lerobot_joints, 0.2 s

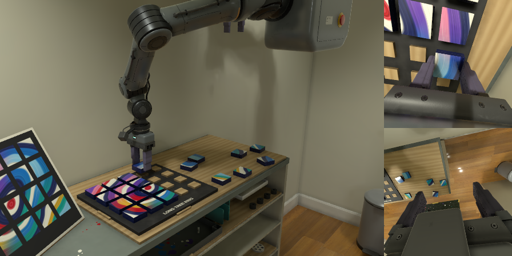R joints 138 33 -116 119 -73 35 172, 407 -157 508, 0 0 -100, 0 -100 0, 94. L joints 62 67 -105 94 -49 -13 23, 361 437 64, 0 0 -100, 100 0 0, 49. Torso joints 737. Base. Camera -545 1195 577, 63 -71 -31, -75 -66 1
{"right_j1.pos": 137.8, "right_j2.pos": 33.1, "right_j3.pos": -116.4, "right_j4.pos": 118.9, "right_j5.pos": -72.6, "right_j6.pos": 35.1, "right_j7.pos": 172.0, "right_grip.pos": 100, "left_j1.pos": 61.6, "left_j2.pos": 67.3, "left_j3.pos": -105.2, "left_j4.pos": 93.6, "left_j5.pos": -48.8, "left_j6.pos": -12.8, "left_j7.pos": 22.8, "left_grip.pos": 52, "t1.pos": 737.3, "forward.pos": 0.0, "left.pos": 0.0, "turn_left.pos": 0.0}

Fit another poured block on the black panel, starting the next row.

{"right_j1.pos": 137.8, "right_j2.pos": 33.1, "right_j3.pos": -116.4, "right_j4.pos": 118.9, "right_j5.pos": -72.6, "right_j6.pos": 35.1, "right_j7.pos": 172.0, "right_grip.pos": 100, "left_j1.pos": 59.9, "left_j2.pos": 65.7, "left_j3.pos": -105.5, "left_j4.pos": 91.2, "left_j5.pos": -46.8, "left_j6.pos": -12.6, "left_j7.pos": 22.0, "left_grip.pos": 43, "t1.pos": 737.3, "forward.pos": 0.0, "left.pos": 0.1, "turn_left.pos": 0.0}
